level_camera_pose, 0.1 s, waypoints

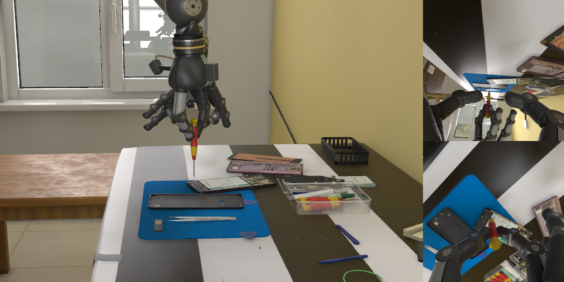R -33 243 1150, 5 100 8, 54 -9 84, 6, tips 0 -13 144, 23 78 145, 0 10 146, -23 82 144. L -35 266 1324, 4 70 -71, 100 0 6, 29, tips 0 25 129, 23 -102 129, 0 -22 131, -23 -103 129. Base. Camera 1051, 0 22 97, 100 0 0
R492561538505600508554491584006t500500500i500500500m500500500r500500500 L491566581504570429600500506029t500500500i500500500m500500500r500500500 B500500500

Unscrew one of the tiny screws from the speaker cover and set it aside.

R492561538507600506571491570000t500518490i500500499m500470483 L491566581504571429600500505030t500501500r500501501 B500499500
